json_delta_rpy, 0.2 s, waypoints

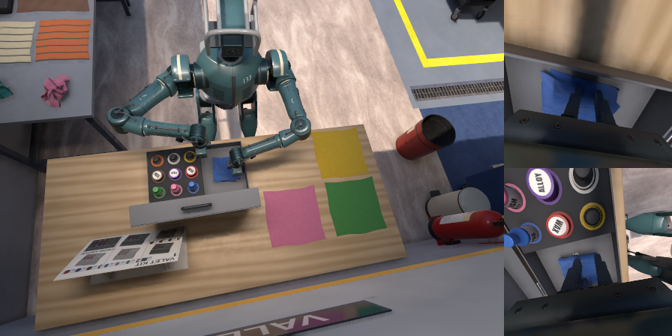R 349 -171 152, 0 0 -100, -100 0 0, 24. L 413 -19 23, 0 0 -100, 100 0 0, 24. Base. Camera 810 -123 1287, -30 14 -94, 16 98 10

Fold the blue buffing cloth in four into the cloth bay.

{"right": {"position": {"x": 0.2, "y": 0.0, "z": -0.1}}, "left": {"position": {"x": 1.4, "y": 1.5, "z": 0.1}, "rotation": {"roll": 0.1, "pitch": -0.2, "yaw": 0.0}}}
